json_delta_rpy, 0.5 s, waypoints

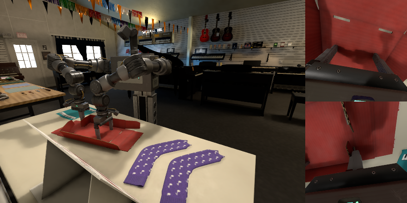R 464 -193 852, 0 1 -100, 3 -100 -1, 0. L 500 24 815, 0 0 -100, 100 4 0, 108. Base. Camera 1098 591 1254, -88 -37 -30, -38 92 -2

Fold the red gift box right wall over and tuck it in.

{"right": {"position": {"x": 21.9, "y": -56.1, "z": 9.8}, "rotation": {"roll": 0.4, "pitch": 0.1, "yaw": 0.0}, "grip": 0.25}, "left": {"position": {"x": 0.1, "y": 0.9, "z": -11.1}, "rotation": {"roll": 0.2, "pitch": -0.1, "yaw": 0.0}}}
